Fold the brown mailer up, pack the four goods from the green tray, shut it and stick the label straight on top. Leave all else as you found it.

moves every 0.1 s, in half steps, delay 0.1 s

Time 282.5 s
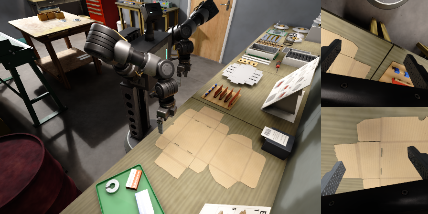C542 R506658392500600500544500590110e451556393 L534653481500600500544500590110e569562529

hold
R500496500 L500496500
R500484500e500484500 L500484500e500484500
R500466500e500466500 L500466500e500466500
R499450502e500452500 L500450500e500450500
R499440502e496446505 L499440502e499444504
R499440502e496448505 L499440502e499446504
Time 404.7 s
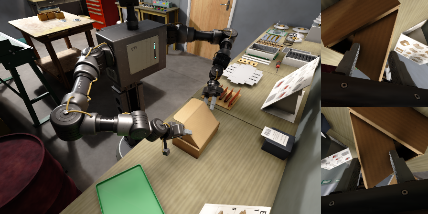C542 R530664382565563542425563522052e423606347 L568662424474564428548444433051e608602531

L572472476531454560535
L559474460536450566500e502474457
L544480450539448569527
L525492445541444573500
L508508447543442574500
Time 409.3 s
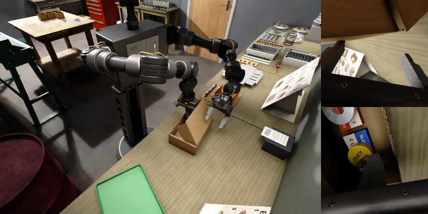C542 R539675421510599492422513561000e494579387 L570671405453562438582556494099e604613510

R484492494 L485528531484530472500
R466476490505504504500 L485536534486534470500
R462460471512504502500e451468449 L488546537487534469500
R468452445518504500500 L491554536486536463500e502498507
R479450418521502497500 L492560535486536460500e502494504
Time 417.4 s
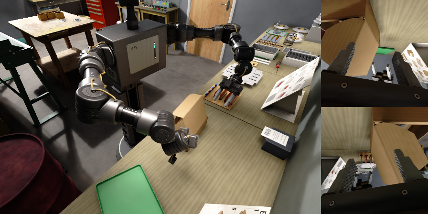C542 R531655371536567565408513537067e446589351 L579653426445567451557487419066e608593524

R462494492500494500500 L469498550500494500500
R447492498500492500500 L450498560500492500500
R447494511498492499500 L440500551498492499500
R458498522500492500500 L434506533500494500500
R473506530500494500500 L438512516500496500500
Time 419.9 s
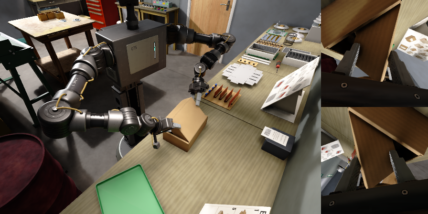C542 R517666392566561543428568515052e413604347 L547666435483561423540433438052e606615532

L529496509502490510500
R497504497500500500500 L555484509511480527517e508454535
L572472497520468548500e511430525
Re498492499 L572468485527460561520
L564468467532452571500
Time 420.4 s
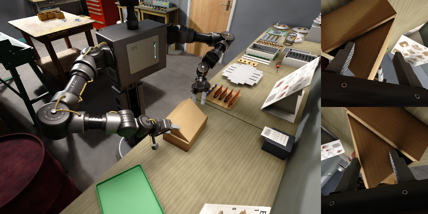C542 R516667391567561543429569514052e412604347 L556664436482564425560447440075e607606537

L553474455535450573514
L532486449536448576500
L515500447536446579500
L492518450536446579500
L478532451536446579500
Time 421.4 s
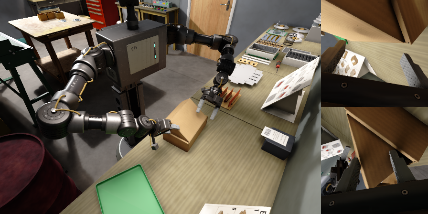C542 R516667391567561543429569514052e412603347 L558670415457565437579561509096e606612518

hold
hold
hold
R477490481501502506497 L495500503497504497500
R453482469500506516500 L491502508495506493500
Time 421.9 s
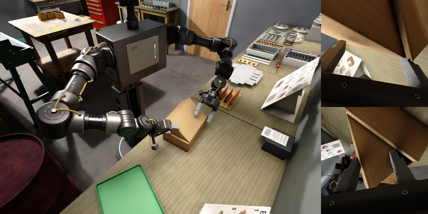C542 R515667391566561543428568514052e411603347 L556672416456564437577563510096e605613517

R433490481503516544500 L490502510494506492500
R426508511504526571469 L492500506497504495500
R429522535504532589500 L498504506500504497500
R433526543502536595472e627420503 L502506504500504497500
R439524556501536599500e659428515
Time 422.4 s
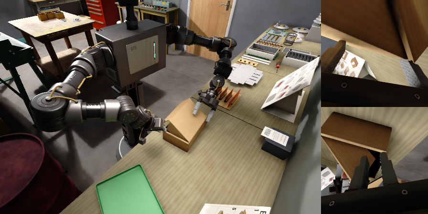C542 R499669392535587535408523532006e420589347 L555672416457564436580560506097e605613519

R445520566498536597494e675444527
R478514583492528576500e680468542 L495504503
R518508595486520551500e674480556
R549504600483510527500e664486568
R566500599483504514500e653488582
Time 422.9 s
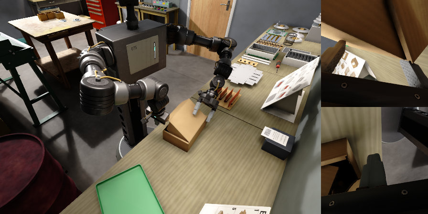C542 R497672411491596526417478552000e459581357 L555672417457564436580560505097e605614519

R569500596481500508500 L499502502500502497500
R570500594482500506500
R565500590482500503500
R561500584485500503500
R541500557489500501500
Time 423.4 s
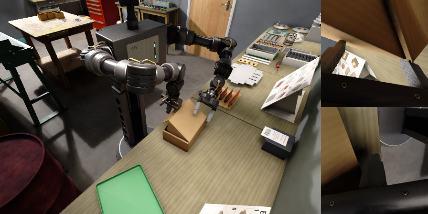C542 R513672432486598512418482555000e488579379 L555672417457564436580559505097e605614519

hold
hold
hold
hold
hold
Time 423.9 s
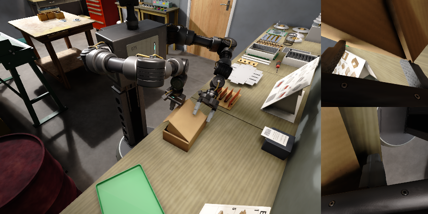C542 R515672435486599509419483556000e492579383 L555672416457564436580559505097e605614519

hold
R502498501
hold
hold
hold
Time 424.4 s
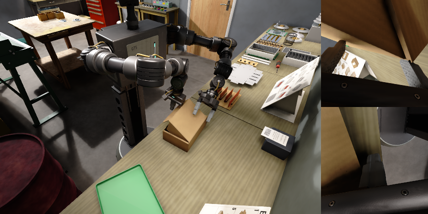C542 R515672436486599509419483556000e492579384 L555672417457564436580559505097e605614519

hold
R503502500 L497504503
R505504497 L497504503500502497500
R508506496 L498506506500504497500
R509504495500502500500 L498506506501504496500
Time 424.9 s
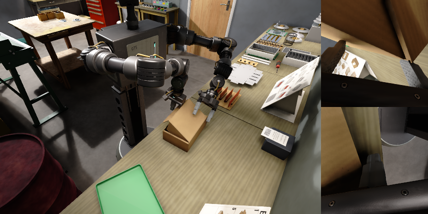C542 R516672435486599509419483556000e492579384 L555672417457564436581559504097e605614519

R509504495 L498506506501504496500
R509506495 L497504503499506494500
R509506495 L499506504
R511506493
R512504492498500496500 L497506503500502497500
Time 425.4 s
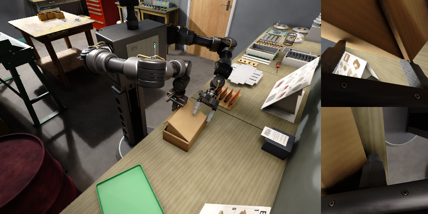C542 R518674434486599510419483556000e492580384 L555673418456564437582557501097e606613519

R512506492495500493500
R513506490492500488500 L496504502501502498500
R515504489489500485500e504488508
R516502490487500481500e504486508 L497504503503500500500
R516500490485500480500e504484508 L499504502503498500500
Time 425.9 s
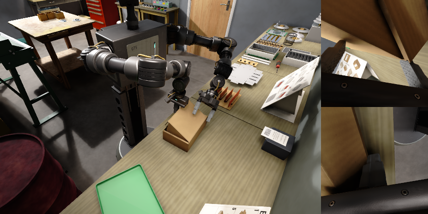C542 R522675432497600502418496557000e493579385 L555673418456564437582557501097e606613519

R516500490487500479500
R516500490485500480500 L497504500503500500500
R512500492490500484500 L496504502500504497500
L495508506495510491500
L494510511490516484500
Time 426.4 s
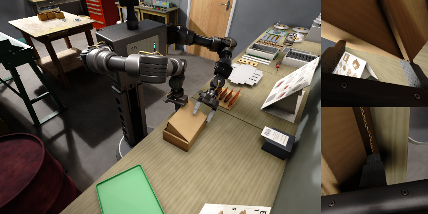C542 R524675430509599494418510557000e494578387 L555673418456564437582557500097e606613519

L491514514490518481500
R497498500 L493514512490518481500
R496498502 L495512512490518481500
R493496502 L495512512493516484500
R492496501 L497512510495512488500
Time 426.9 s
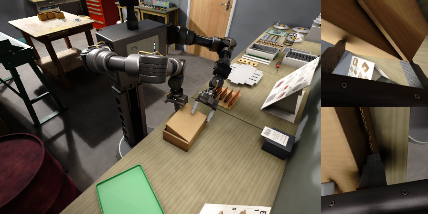C542 R524675430509599494418510557000e494578387 L554674420456564437588545484097e606614521

R490494500 L496512507496508489500
R489494501 L498512506498508490500
R487494503 L498512506498508490503
R487494503 L498508506496508492500
R489492501 L498506506495508493500
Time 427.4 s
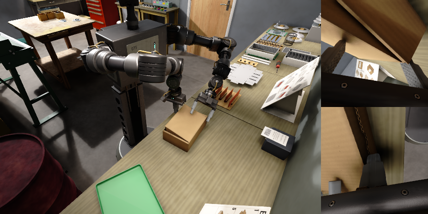C542 R521674431509599494418511557000e493576386 L554676421456564437589538477099e606614521

R489492501 L499506507496508492500
R490492500 L499508504495508491500
R490492500 L500506503496506492500
hold
hold
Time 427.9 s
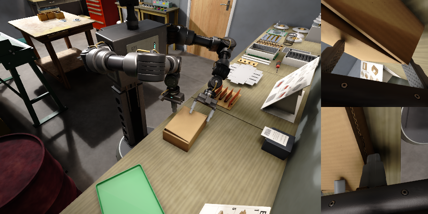C542 R519672431509599494418510557000e492575385 L554676422456564437590533471099e606615522

hold
R493484476504500498500 L499506504496508492500
R485468452510500498500 L499510507491514485500
R483454426517500496500 L500512510487518481500e501498506
R485456415521500494500 L498514509488518480500
R503462409523498491500 L499512507490514484500
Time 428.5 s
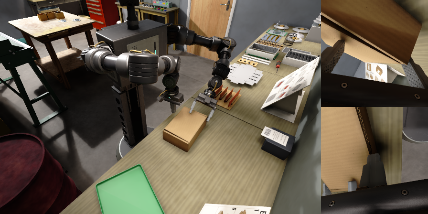C542 R517666422511599501418508557000e478572371 L554677424456564437589524462099e606614523

R518472406525498492500e392504424 L501508506493510489500
R537486408525498492500e415518443
R548498413524500493500 L504508501503500500500
R553504417522500492500 L509504492509488508500
R551504425519500492500 L514494486514480514500
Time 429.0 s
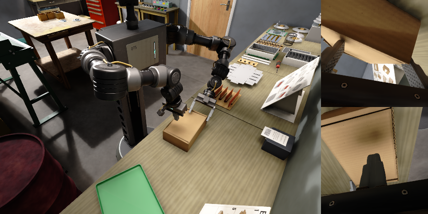C542 R523662401516597520418502557000e459576358 L553678424455564437588520457100e606614524

R534502450514500493500 L524468502511482512500
R515500479 L528444529502492501488
L520436563486502476500
R499498504 L501444584474508453476
L486458589465512435500
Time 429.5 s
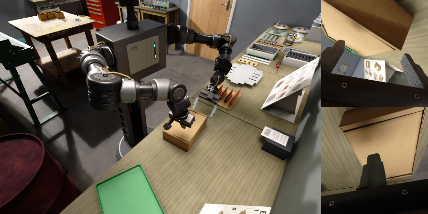C542 R528662392520594528418500557000e457579356 L558669430462565434592518464090e607608535

L485466581462512430482e490500593
L502476564462512427500
L530482543462512430489
L576492508462512433500
L615504480464510434494
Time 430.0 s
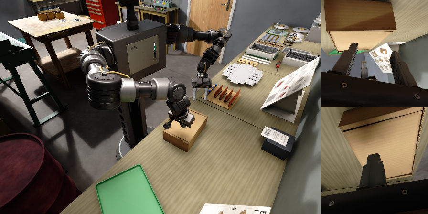C542 R528662392520594528418500558000e457579356 L559662445490556418580456460053e603612556

L639512454469508443500
L646518439474506453495e497522495
L645518431479506462500
L644520429480506465494
L643520431480506465500
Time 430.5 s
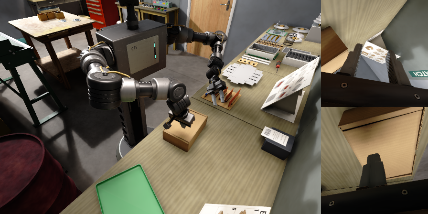C542 R528662392520594528418500558000e457579356 L591665434504539408553421469037e602618556

L641520432480506465495
L641520432481506466500e506532424
L638518430481504466495e503534412
L632520428483504468500e497540399
L618524429483504470500e489548387
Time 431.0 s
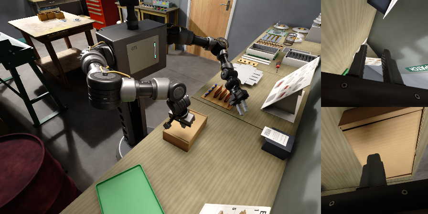C542 R528662392520594528418500558000e457579356 L623670419508522403527406481026e602626538

L580528434490504481500
L542530439495502491500
L513520459
hold
L501500496500498500500
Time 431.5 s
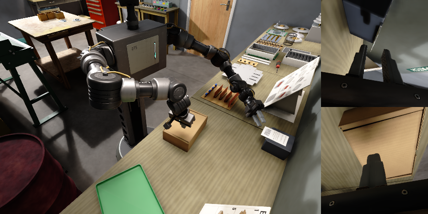C542 R529662392520594528418500557000e457579356 L637675406507515401516402486026e599633521

hold
hold
L501502480
L503504461497500500500
L504504451
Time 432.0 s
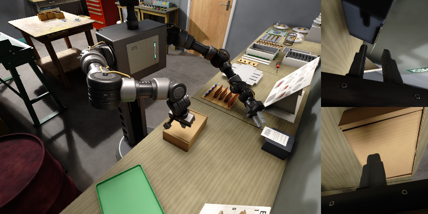C542 R529662393520594528418500557000e457579356 L638676404508515401516402486026e599634517

L503506456500500500474
L502504473
L500500487
hold
hold
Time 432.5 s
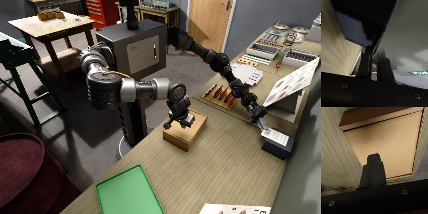C542 R528662392520594528418500557000e457579356 L638675397508514401515402488001e597635510

hold
L500506503
L500484510
L495456519
L475424524502498501500
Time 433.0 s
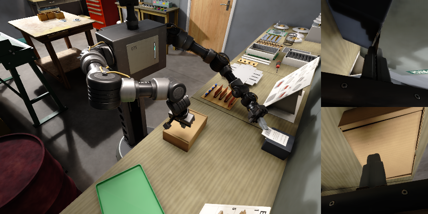C542 R528662392520594528418500558000e457579356 L638674397508514401516402487000e598633514

L448412522502496504500
L406432516505496507500
L376460512506494508500e514470558
L356484511506494508500e506488544
L353490511505494509500e501500527
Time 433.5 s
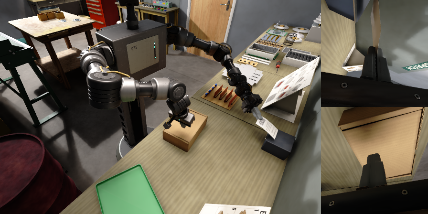C542 R528662392520594528418500557000e457579356 L620660402511518402520403485000e603624529

L351490514505496509500
L352492516505496507500
L350494516503496505500
L350496516
L351496517502498501500e476554470
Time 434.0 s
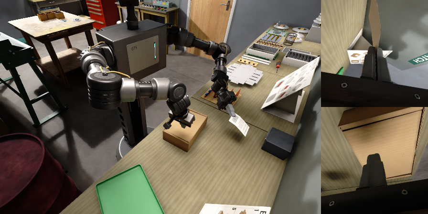C542 R528662392520594528418500557000e457579356 L586658405515522404526405482000e601630529

L354498517e467568462
L353500518e447592454
L354504520498500499500e420624452
L351502520e383652450
L353506521497500497500e342670455
